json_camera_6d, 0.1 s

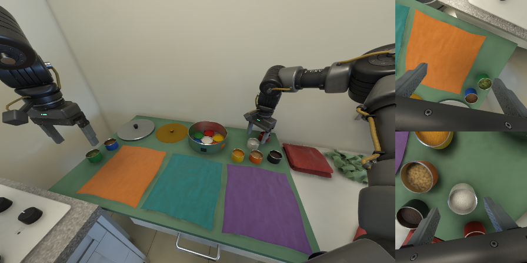R 291 26 659, 0 80 61, -53 -51 68, 75. L -381 28 413, 0 80 60, -100 -5 8, 110. Base. Head -14 37. Camera 1333, 0 -80 -61
{"right": {"position": [0.291, 0.026, 0.659], "rotation": [-0.850, 0.322, -0.417, -0.527, -0.514, 0.677], "gripper": 0.075}, "left": {"position": [-0.381, 0.028, 0.413], "rotation": [-0.093, 0.601, -0.794, -0.996, -0.053, 0.077], "gripper": 0.110}, "base": [0.000, 0.000, 0.000], "head": [-0.248, 0.650]}

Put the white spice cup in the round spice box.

{"right": {"position": [0.292, 0.047, 0.677], "rotation": [-0.850, 0.321, -0.418, -0.527, -0.513, 0.677], "gripper": 0.075}, "left": {"position": [-0.381, 0.028, 0.413], "rotation": [-0.093, 0.601, -0.794, -0.996, -0.053, 0.077], "gripper": 0.110}, "base": [0.000, 0.000, 0.000], "head": [-0.248, 0.650]}
